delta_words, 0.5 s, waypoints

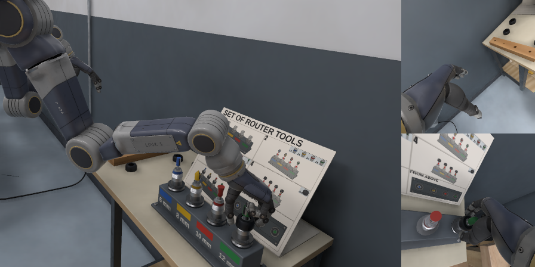R 142 398 574, -1 100 -1, 98 1 21, 47, tips 15 16 125, 24 78 126, 6 78 126, -10 40 66, -22 39 59. L -455 310 1252, 0 100 0, -89 0 -45, 96, tips 15 12 123, 21 -106 124, 4 -106 125, -13 -107 122, -28 -104 102. Base. Camera 529, 4 34 94, 99 -11 0

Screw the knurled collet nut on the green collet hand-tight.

R right 1 near 1 tipaway 1 ccw 53 close 14t500507500i500491500m500492500r500500500l500500500 L right 1 B500500500
